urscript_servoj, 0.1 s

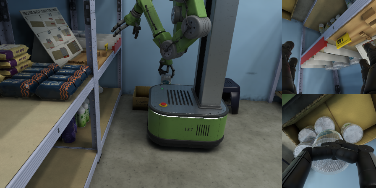R joints 81 -40 26 102 146 107 96, 112 -390 260, 0 0 -100, 86 -51 1, 0, tips 18 27 96, 18 -4 118, -18 49 147, -18 -49 147. L joints -41 -24 56 111 133 133 27, 392 -84 610, 46 -43 -78, 79 59 13, 126, tips 18 74 147, 18 -74 147, -18 -74 147, -18 74 147. Torso joints 270. Base. Camera 222 1321 817, 4 -92 -39, -100 -6 3
servoj([1.4127, -0.6922, 0.4604, 1.7796, 2.5493, 1.8722, 1.6719]) # right
rq_move(255) # right
set_thumb([0.018, 0.027, 0.096]) # right
set_index([0.018, -0.004, 0.118]) # right
set_middle([-0.018, 0.049, 0.147]) # right
set_ring([-0.018, -0.049, 0.147]) # right
servoj([-0.7198, -0.4102, 0.9824, 1.9440, 2.3129, 2.3215, 0.4745]) # left
rq_move(0) # left
set_thumb([0.018, 0.074, 0.147]) # left
set_index([0.018, -0.074, 0.147]) # left
set_middle([-0.018, -0.074, 0.147]) # left
set_ring([-0.018, 0.074, 0.147]) # left
set_torso([0.270])
set_base([0.000, 0.000, 0.0000])

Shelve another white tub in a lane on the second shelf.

servoj([1.2915, -0.7076, 0.5848, 1.8274, 2.4690, 2.1113, 1.5161]) # right
set_thumb([0.018, 0.028, 0.099]) # right
set_index([0.018, -0.012, 0.109]) # right
set_middle([-0.018, 0.033, 0.147]) # right
set_ring([-0.018, -0.032, 0.147]) # right
set_middle([-0.018, -0.073, 0.147]) # left
